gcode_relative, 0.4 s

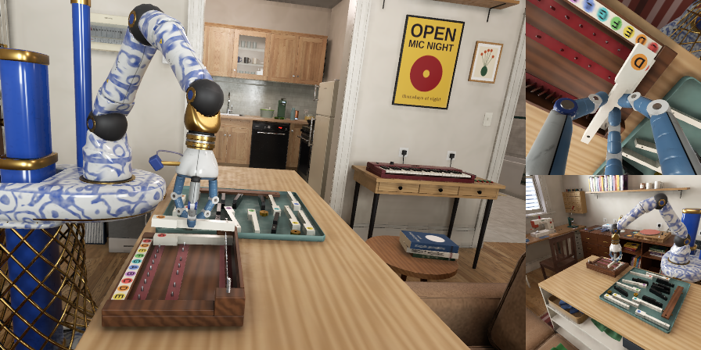R 345 -400 951, -6 -8 -100, 1 100 -8, 14, tips 0 -16 147, 11 9 145, -11 9 145. Base. Camera 383 -1099 1209, 14 97 -22, 99 -13 8

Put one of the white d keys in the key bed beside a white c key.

G91 G1 X-0.3 Y-1.1 Z-5.2 A0.0 B0.0 C0.0 S0.2
